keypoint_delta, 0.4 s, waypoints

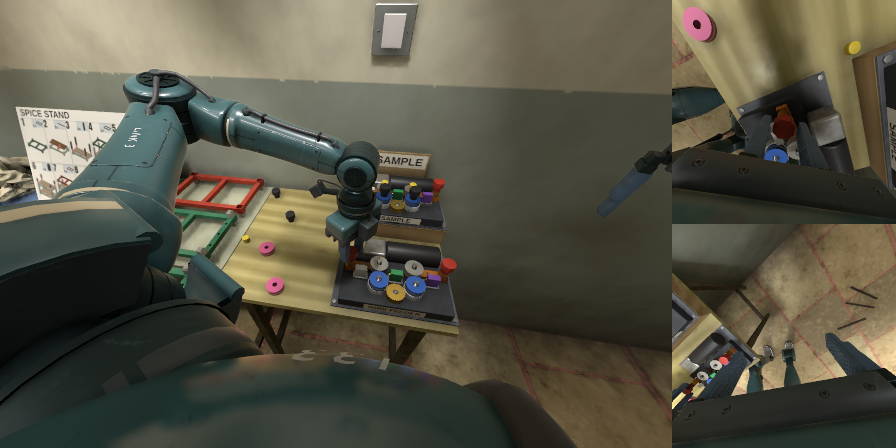R 458 216 226, 0 100 0, 81 0 -58, 110. L 35 386 316, 0 100 0, 71 0 70, 36. Base. Camera 478, 0 69 72, 100 0 0

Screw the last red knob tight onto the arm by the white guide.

R500500500 L499500500501500473501500526
